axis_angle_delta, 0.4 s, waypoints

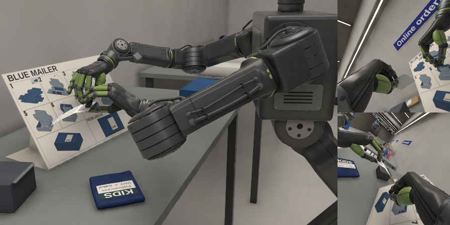R 593 -83 168, 18 39 -90, 38 82 43, 0, tips 14 41 124, 21 51 126, 4 49 125, -13 51 122, -28 88 109. L 537 55 189, 93 5 -37, -37 -2 -93, 0, tips 17 -43 123, 22 -55 121, 4 -55 120, -12 -71 122, -27 -73 109. Base. Camera 211 977 466, 12 -95 -30, -99 -12 -1

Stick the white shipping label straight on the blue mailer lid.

right position: 0.0 0.0 0.0; thumb: 0.0 0.3 -0.1; index: 0.0 -0.3 -0.1; middle: 0.0 -0.1 0.0; ring: 0.0 0.0 0.0; little: 0.0 0.0 0.0
left position: 0.0 -0.1 0.0; rotation: 0.97 0.02 0.24 0.1; thumb: 0.0 -0.6 -0.2; index: 0.0 0.3 -0.1; middle: 0.0 0.2 -0.1; ring: 0.0 -0.1 0.0; little: 0.0 0.0 0.0
base: -3.2 -7.6 -1.7
